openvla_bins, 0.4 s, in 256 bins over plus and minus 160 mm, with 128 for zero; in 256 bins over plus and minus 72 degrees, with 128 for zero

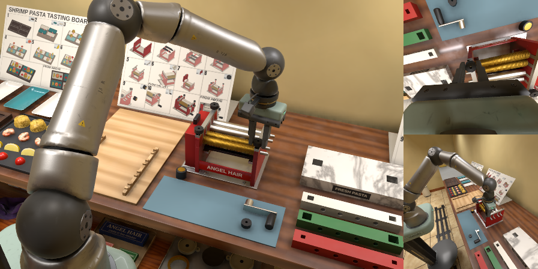R 149 18 1033, -2 81 58, -89 -28 37, 25. Base. Camera 777, 2 -81 -59

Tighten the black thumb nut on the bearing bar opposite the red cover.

128 128 128 129 92 102 93 128 128 128
